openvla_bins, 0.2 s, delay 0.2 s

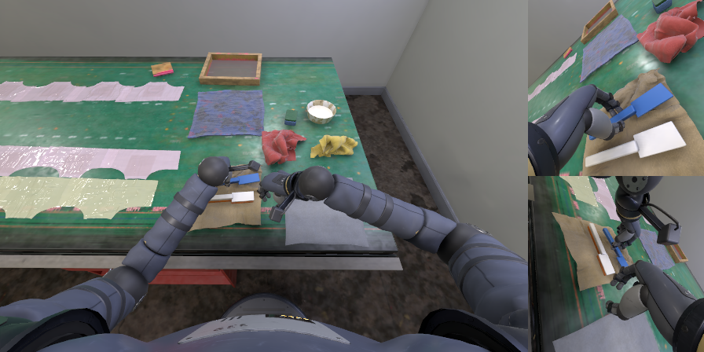R 24 76 644, 0 57 82, -71 -58 41, 30, tips 15 24 124, 24 69 125, 6 69 125, -10 40 66, -22 39 60. L -126 14 737, 0 57 82, 18 81 -56, 13, tips 15 -32 124, 23 -61 125, 6 -61 125, -10 -42 56, -22 -42 51. Base. Head 0 55. Camera 1503, 0 -57 -82

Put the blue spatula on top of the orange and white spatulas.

128 128 128 128 128 128 81 128 128 128 128 128 128 128 128 128 128 128 128 128 128 128 125 134 120 127 130 131 0 128 128 128 128 128 128 128 128 128 128 128 128 128 128 128 128 128 128 128 128
